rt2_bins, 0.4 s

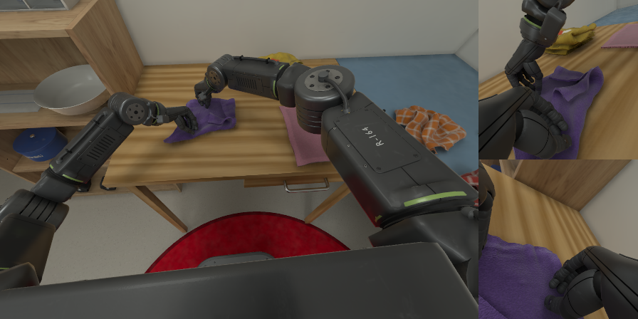R 676 67 794, 4 3 -100, 77 64 5, 10, tips 13 29 104, 18 51 105, 4 53 105, -11 47 103, -24 49 91. L 548 104 802, -14 -38 -91, -88 46 -5, 5, tips 13 -31 104, 17 -48 105, 3 -49 106, -11 -51 102, -23 -51 92. Base. Head -6 57. Camera 122 -6 1264, 54 -5 -84, -10 -100 0

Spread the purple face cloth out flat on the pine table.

0 128 128 128 128 128 128 217 128 128 128 128 128 128 128 127 128 128 128 128 128 128 128 113 129 129 128 128 128 238 128 128 128 128 128 128 128 128 128 128 130 128 128 128 128 128 128 128 128 128
